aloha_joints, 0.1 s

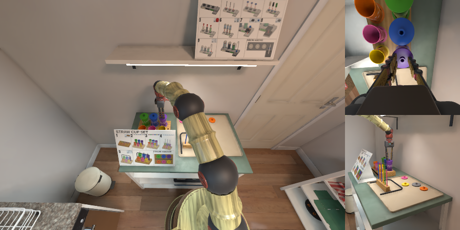R joints -22 38 19 60 0 63 -65, 714 283 188, -1 -1 -100, 100 -4 -1, 34. Torso joints 276. Base. Camera 60 196 915, 67 0 -75, 1 -100 0
[-0.392, 0.660, 0.332, 1.049, -0.004, 1.105, -1.132, 0.26, 0.276, 0.000, 0.000, 0.000]

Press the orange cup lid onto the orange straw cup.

[-0.373, 0.621, 0.316, 1.058, -0.007, 1.141, -1.150, 0.28, 0.276, 0.000, 0.000, 0.000]
